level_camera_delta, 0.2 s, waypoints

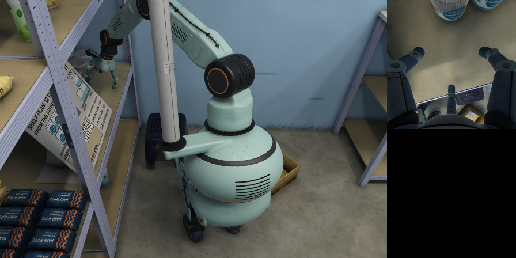R -427 851 1305, -35 93 12, 70 18 69, 115, tips 0 -65 147, 57 33 147, -57 33 147. Base. Camera 1393, 1 66 75, 100 -2 0

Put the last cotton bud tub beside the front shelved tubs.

R563498486496501489506t500497500i503501500m498501500 B500500500
